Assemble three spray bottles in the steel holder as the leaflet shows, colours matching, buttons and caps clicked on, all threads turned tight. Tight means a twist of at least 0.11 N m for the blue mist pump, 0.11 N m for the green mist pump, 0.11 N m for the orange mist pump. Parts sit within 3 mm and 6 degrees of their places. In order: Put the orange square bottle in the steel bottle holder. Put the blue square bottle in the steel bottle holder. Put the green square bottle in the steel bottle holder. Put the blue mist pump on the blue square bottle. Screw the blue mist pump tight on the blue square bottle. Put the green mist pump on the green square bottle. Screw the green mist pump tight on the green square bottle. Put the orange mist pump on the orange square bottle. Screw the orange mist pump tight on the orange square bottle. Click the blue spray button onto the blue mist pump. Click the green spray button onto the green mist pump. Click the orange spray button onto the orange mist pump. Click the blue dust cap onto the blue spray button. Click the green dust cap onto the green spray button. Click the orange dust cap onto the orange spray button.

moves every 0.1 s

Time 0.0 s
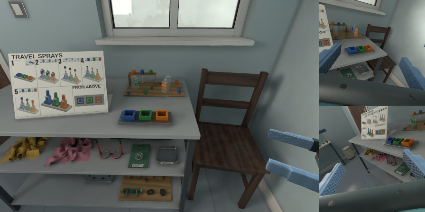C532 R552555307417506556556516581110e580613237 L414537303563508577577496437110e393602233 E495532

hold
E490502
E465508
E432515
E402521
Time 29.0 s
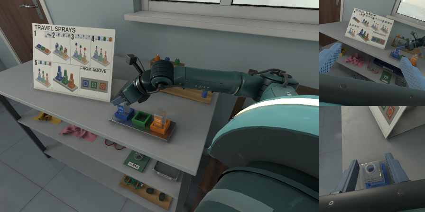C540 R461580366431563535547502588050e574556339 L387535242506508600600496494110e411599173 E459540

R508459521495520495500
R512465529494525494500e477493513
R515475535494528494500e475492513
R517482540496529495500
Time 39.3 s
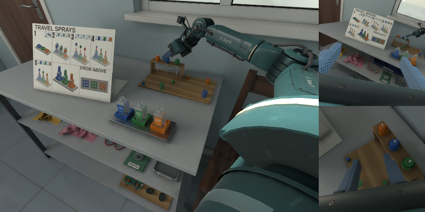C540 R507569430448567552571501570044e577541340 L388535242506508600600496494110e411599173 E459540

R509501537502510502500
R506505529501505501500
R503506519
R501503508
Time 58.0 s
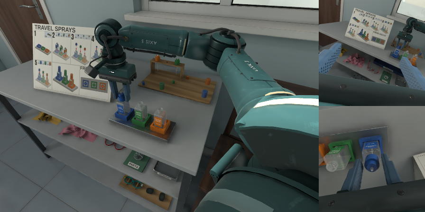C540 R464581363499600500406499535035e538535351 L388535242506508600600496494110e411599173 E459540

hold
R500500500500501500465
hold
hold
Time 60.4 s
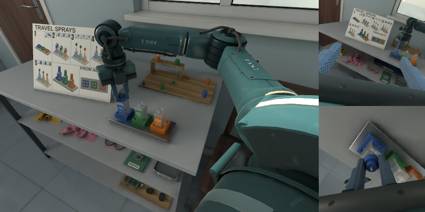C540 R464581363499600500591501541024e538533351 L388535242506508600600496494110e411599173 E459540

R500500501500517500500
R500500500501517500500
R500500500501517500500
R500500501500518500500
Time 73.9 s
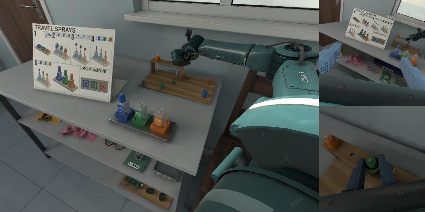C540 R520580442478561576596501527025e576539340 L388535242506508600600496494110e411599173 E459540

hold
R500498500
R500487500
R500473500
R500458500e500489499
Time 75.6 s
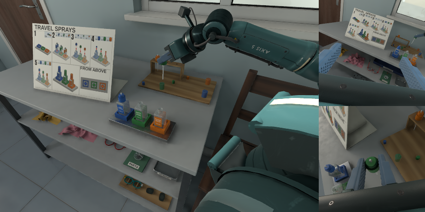C540 R498554381438561550564501577024e598538322 L387535242506508600600496494110e411599173 E459540

R478503437499482500500
R481503445499485500500
R484504454499490500500e501504499 Le500500501
R487507466
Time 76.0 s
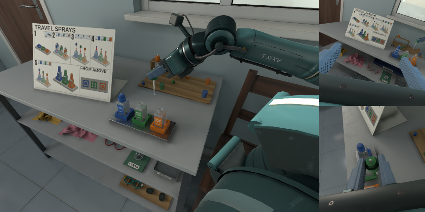C540 R491555358430561536547501588024e600539319 L388535242506508600600496494110e411599173 E459540

R489508477500498500500
R494507488
hold
R500500500
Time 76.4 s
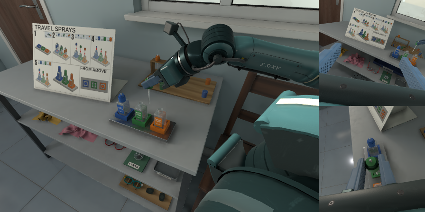C540 R488557352429561535545501589024e599539320 L388535242506508600600496494110e411599173 E459540

hold
R498500501
R490501505
R481503509
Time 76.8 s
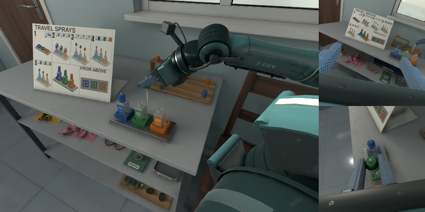C540 R485558353429561535545501589024e598539322 L387535242506508600600496494110e411599173 E459540

R479504509
R485506507
R493513504500500501500
R498521501
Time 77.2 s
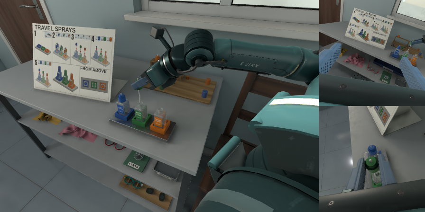C540 R480562356429561535545501589024e593537328 L388535242506508600600496494110e411599173 E459540

R500528500
R500530500
R500527500
R501521499
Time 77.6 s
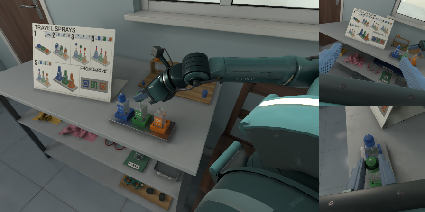C540 R480573356429561535545501589024e593538327 L388535242506508600600496494110e411599173 E459540

R501514500
R500510500
R500508500
R500507500
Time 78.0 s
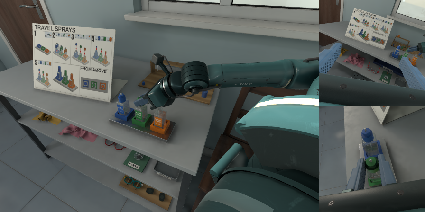C540 R480578356429561535545501589024e593538327 L388535242506508600600496494110e411599173 E459540

hold
R500501500
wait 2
R500501500500500500520
hold
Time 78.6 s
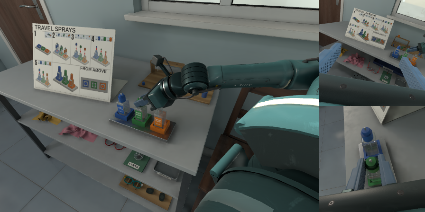C540 R480578356429561535545501589027e593538327 L388535242506508600600496494110e411599173 E459540

hold
hold
hold
hold
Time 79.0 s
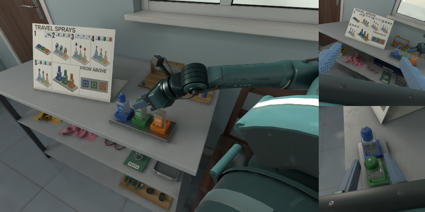C540 R480578356429561535545501589044e593538327 L388535242506508600600496494110e411599173 E459540

R501494500501499499500
R504484498502497496500
R505482497507490490500
R504488498514481481500
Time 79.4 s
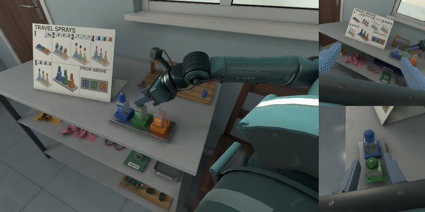C540 R481573355432565533536490593044e593538327 L387535242506508600600496494110e411599173 E459540

R503495499518473475500
R503498499519469473500
R503498498518467473500
R502497498516466474500
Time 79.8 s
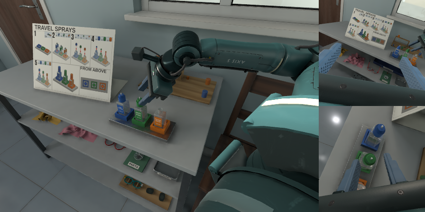C540 R482572355445579526491463593044e587536333 L388535242506508600600496494110e411599173 E459540

R502497499514465475500e478489516
R502497500512463477500
R502497500510462478500
R501498499507461478500
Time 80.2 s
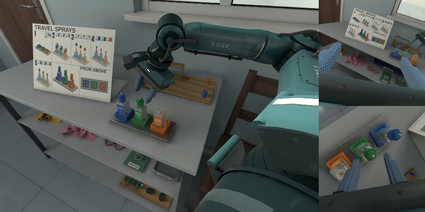C540 R483571354465592516429463560044e577532339 L388535242506508600600496494110e411599173 E459540

R500498500506461479500
R500498500504460481500e472489512
R500498500502459482500
R500498500499458482500
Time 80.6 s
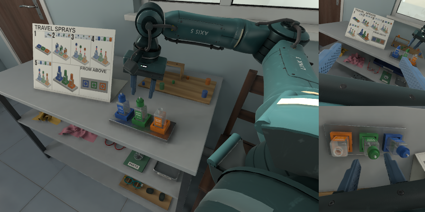C540 R483570354486599506401485507044e566528345 L388535242506508600600496494110e411599173 E459540

R497500502498462485500
R494501504497470489500e474493507
R493506503498481493500
R496514502499492497500
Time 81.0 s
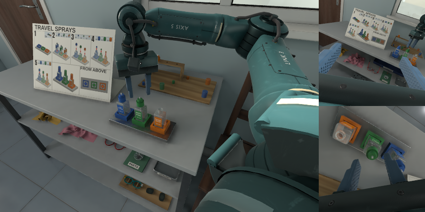C540 R481571355499600500405499470044e556526348 L388535242506508600600496494110e411599173 E459540

R499520501
R501519501
R500515500
R500512500
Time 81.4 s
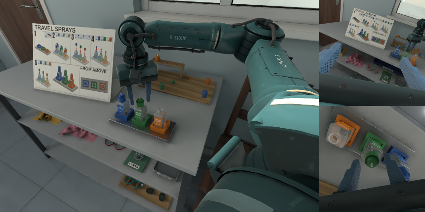C540 R481579355499600500405499469044e556528348 L388535242506508600600496494110e411599173 E459540

R500508500
hold
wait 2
R500500499
R500501499
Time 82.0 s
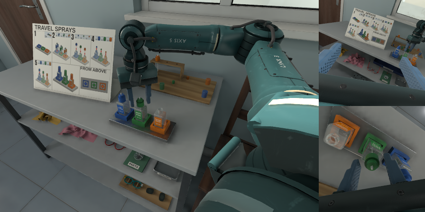C540 R481580355499600500405499470044e556529348 L388535242506508600600496494110e411599173 E459540

R500501499500499500500
hold
hold
R500500500500500500460
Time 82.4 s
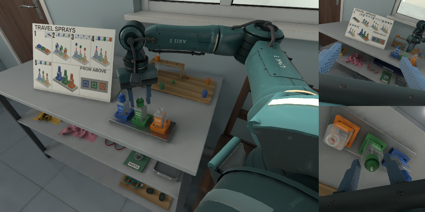C540 R481580355499600500405499469044e556529348 L388535242506508600600496494110e411599173 E459540

R500500500500500500460
R500500500500500500460
hold
hold
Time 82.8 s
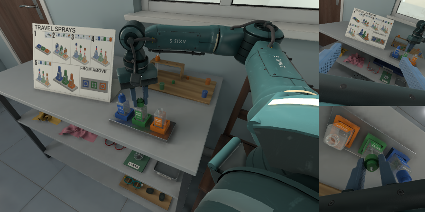C540 R481580355499600500405499469025e556529348 L388535242506508600600496494110e411599173 E459540

hold
R500500500500504500500
R500500500500522500500
R500501500500542500500
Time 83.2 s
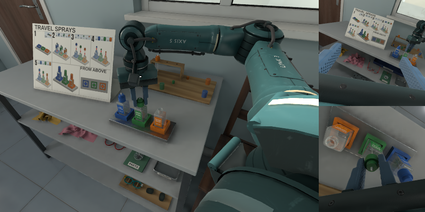C540 R481580355499600500402499481025e556529348 L388535242506508600600496494110e411599173 E459540

R500501500500553500500e501495499
R500501500500556500500
R500501500500556500500
R500501500500555500500
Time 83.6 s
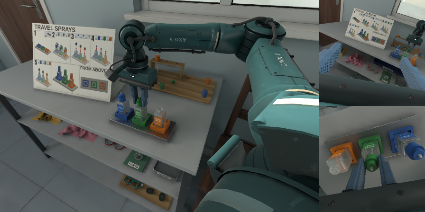C540 R481580355499600500417499555025e556528348 L388534242506508600600496494110e411599173 E459540

R500501500500555500500
R500501500500556500500
R500501500500555500500e500497500
R500501500500555500500
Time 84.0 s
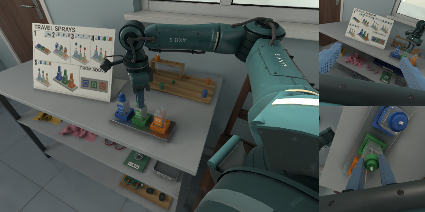C540 R481580355499600500481500598025e556528348 L387535242506508600600496494110e411599173 E459540

R500501500500556500500
R500501500500556500500
R500501500500555500500e501496499
R500501500501553500500
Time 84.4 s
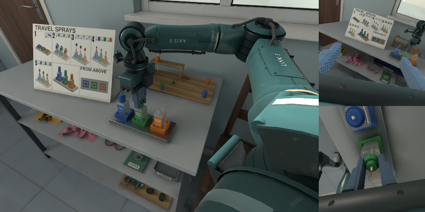C540 R481581355499600500549501587025e556527348 L388535242506508600600496494110e411600173 E459540

R500501500501541500500
R500501500500527500500
R500501500500520500500
R500501500500518500500
